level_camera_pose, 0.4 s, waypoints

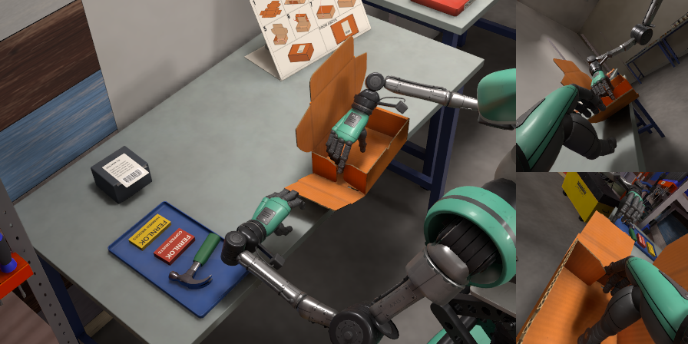R 166 1310 1348, -9 99 -11, -65 -14 -75, 86, tips 17 -18 121, 22 98 127, 4 68 126, -12 68 121, -28 75 109. L 7 1279 1118, 41 75 51, -46 66 -59, 50, tips 15 -17 124, 21 -80 125, 4 -83 125, -13 -83 122, -28 -85 110. Base. Camera 2140, -5 70 71, 100 6 0
R541828587491599489435486425086t500500500i500500500m500500500r500500500l500500500 L502820530541575551454566441050t500500500i500500500m500500500r500500500l500500500 B500500500

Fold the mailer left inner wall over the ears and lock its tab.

R543839592501600501434501425084t500501500i500495501 L501820531543573554456569443055t499505500i500498500m500501500
